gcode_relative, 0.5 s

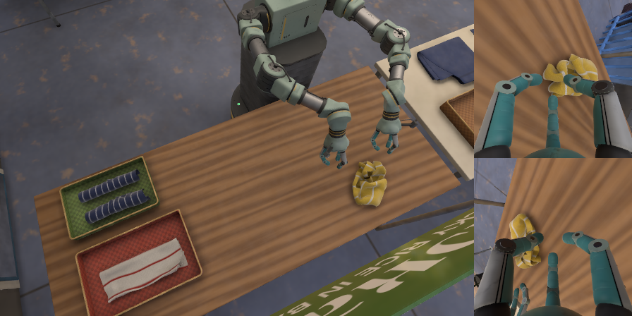R 736 -142 145, 47 -1 -88, -88 0 -47, 36, tips 0 -26 147, 23 13 147, -23 13 147. L 763 117 104, 58 -9 -81, 80 -13 58, 40, tips 0 28 146, 24 -14 147, -24 -14 146. Base. Camera 933 -688 1203, -34 16 -93, 42 91 1

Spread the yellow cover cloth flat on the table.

T1 G91 G1 X0.0 Y0.0 Z0.0 A0.0 B0.0 C0.0 S36.3
T2 G91 G1 X16.6 Y-8.6 Z-37.2 A-0.6 B-2.5 C-3.7 S40.4
